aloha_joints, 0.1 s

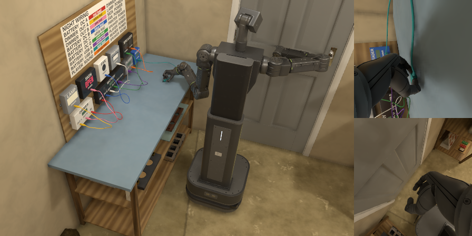R joints 92 64 -103 130 61 -71 165, 464 -188 943, 34 62 -71, 21 -78 -59, 12, tips 14 22 91, 14 56 92, 5 37 63, -8 34 56, -18 33 50. L joints -1 -1 41 104 -46 -71 -2, 267 561 763, -58 42 -70, -60 -80 2, 6, tips 14 -25 90, 15 -51 90, 6 -37 62, -8 -33 55, -18 -33 50. Torso joints 711. Base. Camera -1674 -212 2120, 73 25 -64, 34 -94 3
[-0.022, -0.024, 0.724, 1.819, -0.810, -1.231, -0.028, 0.08, 0.014, -0.025, 0.090, 0.015, -0.051, 0.090, 0.006, -0.037, 0.062, -0.008, -0.033, 0.055, -0.018, -0.033, 0.050, 1.611, 1.112, -1.803, 2.272, 1.071, -1.240, 2.873, 0.15, 0.014, 0.022, 0.091, 0.014, 0.056, 0.092, 0.005, 0.037, 0.063, -0.008, 0.034, 0.056, -0.018, 0.033, 0.050, 0.711, 0.000, 0.000, 0.000]

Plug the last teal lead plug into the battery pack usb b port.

[-0.022, -0.025, 0.724, 1.819, -0.810, -1.231, -0.028, 0.00, 0.017, -0.048, 0.076, 0.019, -0.032, 0.077, 0.006, -0.037, 0.059, -0.008, -0.033, 0.052, -0.018, -0.033, 0.048, 1.611, 1.113, -1.803, 2.272, 1.070, -1.240, 2.873, 0.15, 0.014, 0.022, 0.091, 0.014, 0.057, 0.092, 0.005, 0.037, 0.062, -0.009, 0.034, 0.056, -0.018, 0.032, 0.050, 0.711, 0.000, 0.000, 0.000]
